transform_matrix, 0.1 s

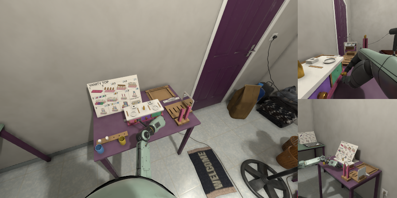R 594 -320 53, 67 -31 -68, -9 -94 34, 4, tips 20 39 148, 22 71 150, 8 54 76, -14 51 67. Base. Head -23 43. Camera 106 -33 805, 67 -29 -69, -40 -92 0
matrix: 0.739 -0.093 0.667 0.594 0.163 -0.937 -0.310 -0.320 0.654 0.338 -0.677 0.053; gripper: 0.004; thumb: 0.020 0.039 0.148; index: 0.022 0.071 0.150; middle: 0.008 0.054 0.076; ring: -0.014 0.051 0.067
base: 0.000 0.000 0.000
head: -0.409 0.759

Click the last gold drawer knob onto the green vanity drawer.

matrix: 0.708 -0.132 0.694 0.597 0.150 -0.932 -0.330 -0.329 0.690 0.338 -0.640 0.053; gripper: 0.000; thumb: 0.021 0.049 0.145; index: 0.023 0.061 0.147
head: -0.409 0.761
